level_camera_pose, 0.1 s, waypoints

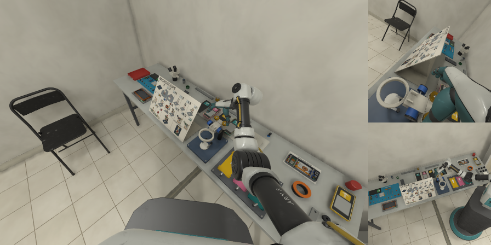R 188 562 517, -13 98 -12, -67 0 74, 96, tips 15 -22 118, 21 115 119, 4 116 120, -12 116 116, -28 113 96. Base. Camera 783, 0 76 65, 100 0 0
R547640379487598488433500574096t500500500i500500500m500500500r500500500l500500500 B500500500

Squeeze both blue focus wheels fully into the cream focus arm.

R547646379487598488433500574096t500500499m500500501r500501500
